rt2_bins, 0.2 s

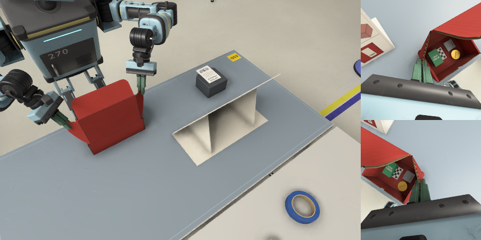R 594 -149 192, 37 33 -87, 67 -74 1, 2. L 593 153 193, 37 -34 -87, -70 -72 -2, 2. Base. Camera 1236 -95 879, -50 34 -80, 56 83 0

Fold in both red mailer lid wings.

0 118 137 126 131 122 73 255 117 118 126 125 122 183 255 128 128 128
